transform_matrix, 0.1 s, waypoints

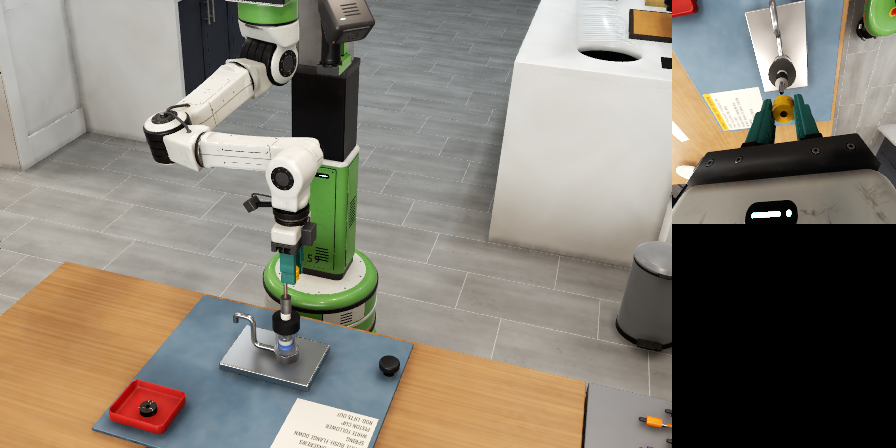R 814 248 244, 0 0 -100, -100 -4 0, 29. Base. Camera 1951 704 1078, -82 -27 -51, -32 95 2
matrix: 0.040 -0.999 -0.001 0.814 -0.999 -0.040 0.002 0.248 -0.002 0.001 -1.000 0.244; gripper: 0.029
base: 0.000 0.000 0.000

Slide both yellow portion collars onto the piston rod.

matrix: 0.041 -0.999 0.001 0.815 -0.999 -0.041 -0.011 0.235 0.011 -0.001 -1.000 0.245; gripper: 0.000
base: 0.000 0.001 0.001
